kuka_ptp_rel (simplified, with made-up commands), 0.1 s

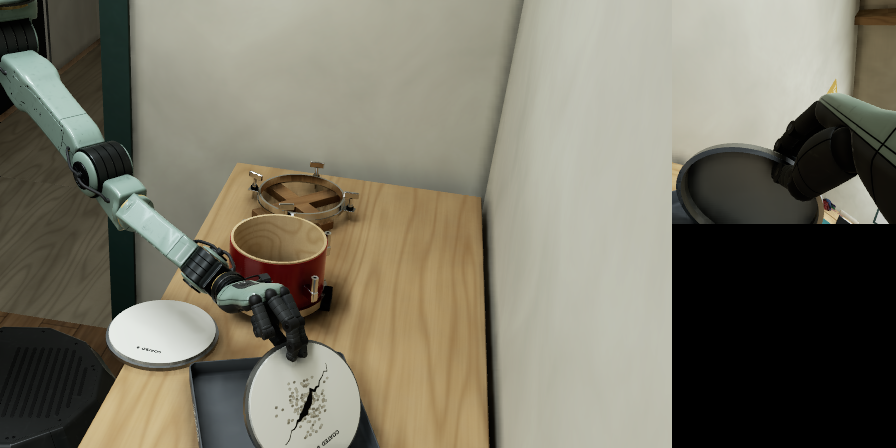R joints 50 63 23 -138 -13 138, 691 -759 966, 44 -72 -53, 28 -46 85, 0, tips 20 48 146, 30 63 149, 11 63 148, -14 52 67. Torso joints 489. Base. Camera 579 -1891 1848, 12 86 -49, 99 -9 9

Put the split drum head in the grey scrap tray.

PTP_REL {A1 -0.08, A2 -2.54, A3 4.14, A4 6.68, A5 1.01, A6 -6.79}
